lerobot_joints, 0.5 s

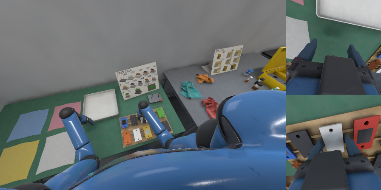R joints -15 0 99 0 -98 17, 423 -125 830, 1 0 -100, -3 -100 0, 66. L joints 17 9 102 0 -111 -18, 464 336 908, 0 0 -100, -1 -100 0, 94. Torso joints 741. Base. Head -17 54. Camera 100 -22 1657, 55 -17 -81, -30 -95 0
{"right_j1.pos": -14.8, "right_j2.pos": -0.4, "right_j3.pos": 99.1, "right_j4.pos": -0.1, "right_j5.pos": -98.4, "right_j6.pos": 16.7, "right_grip.pos": 70, "left_j1.pos": 17.5, "left_j2.pos": 8.9, "left_j3.pos": 102.0, "left_j4.pos": 0.0, "left_j5.pos": -110.7, "left_j6.pos": -18.0, "left_grip.pos": 100, "t1.pos": 741.3, "forward.pos": 0.0, "left.pos": 0.0, "turn_left.pos": 0.0, "pan.pos": -17.3, "tilt.pos": 54.5}

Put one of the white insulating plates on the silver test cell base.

{"right_j1.pos": -14.9, "right_j2.pos": -0.4, "right_j3.pos": 99.2, "right_j4.pos": -0.1, "right_j5.pos": -98.5, "right_j6.pos": 16.8, "right_grip.pos": 64, "left_j1.pos": 17.5, "left_j2.pos": 8.9, "left_j3.pos": 101.9, "left_j4.pos": 0.0, "left_j5.pos": -110.7, "left_j6.pos": -18.0, "left_grip.pos": 100, "t1.pos": 741.3, "forward.pos": 0.0, "left.pos": 0.1, "turn_left.pos": 0.0, "pan.pos": -17.3, "tilt.pos": 54.5}
